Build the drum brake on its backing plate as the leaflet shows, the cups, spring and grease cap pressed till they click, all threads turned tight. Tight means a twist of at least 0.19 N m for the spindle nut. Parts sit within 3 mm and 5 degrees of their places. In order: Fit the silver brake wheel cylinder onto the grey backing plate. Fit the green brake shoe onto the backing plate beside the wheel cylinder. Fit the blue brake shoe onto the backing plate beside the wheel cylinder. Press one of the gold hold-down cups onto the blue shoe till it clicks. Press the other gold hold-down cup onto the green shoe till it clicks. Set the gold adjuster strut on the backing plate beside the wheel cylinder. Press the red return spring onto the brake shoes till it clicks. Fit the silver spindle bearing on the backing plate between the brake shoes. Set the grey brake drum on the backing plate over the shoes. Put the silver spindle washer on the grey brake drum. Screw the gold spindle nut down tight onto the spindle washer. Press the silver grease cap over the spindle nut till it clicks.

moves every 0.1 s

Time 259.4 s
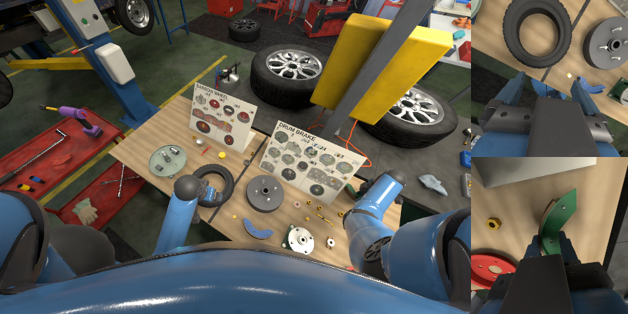C558 R654715323500600501552499585038e591641275 L468674311510596524597496478094e436654231

R505465488504497502500
R508470483505495502500
R508471480507493502500
R507469479508492502500
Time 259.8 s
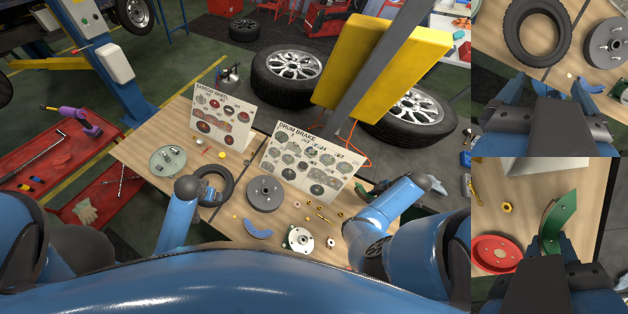C558 R657701316497600509546494589038e591643269 L468674311510596524597495478094e436654231

R502469479508491501500
R494468482508489500500
R479470489507487499500
R466474497506485497500
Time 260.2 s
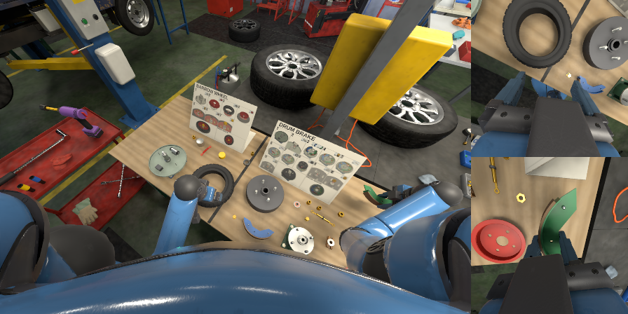C558 R654687309495598520530482594038e586647262 L468674311510596524597496478094e436654231

R461483505504487496500
R462491511502489497500
R463496514500491497500
R463497515499492497500
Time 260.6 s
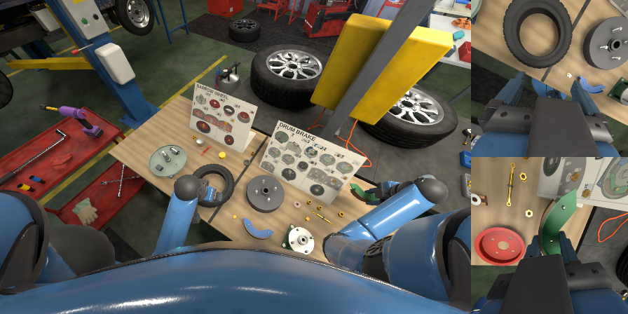C558 R637682312497597523512478597038e575652259 L468674311510596524597495478094e436654231

R460497516499492497500
R458498517499491497500
R461498515499492497500
R465498512499493497500
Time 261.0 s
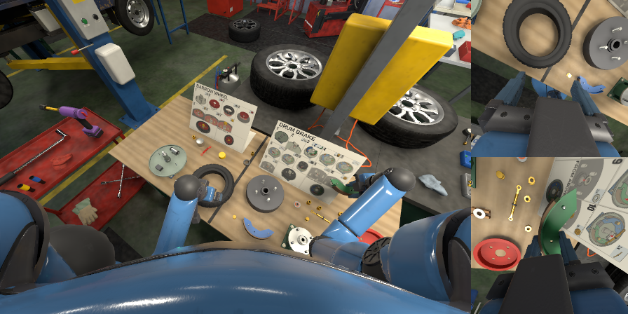C558 R620681319500598520499480598038e565654258 L468674311510596524597496478094e436654231

R461500512499492497500
R456501513499491497500
R460502510498492497500
R465502507498493497500
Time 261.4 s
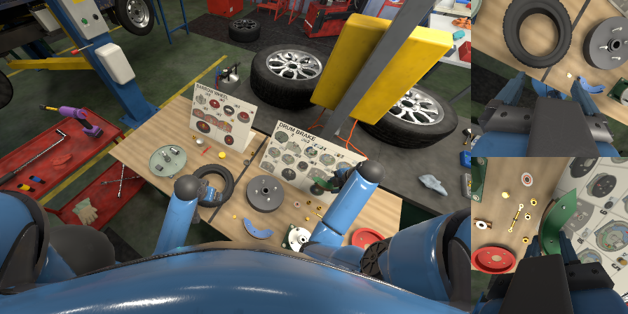C558 R602682324503598518486483597038e558655254 L468674311510596524597496478094e436654231

R463504506498492497500
R461505505498492497500
R467504504499494497500
R476503503499495498500
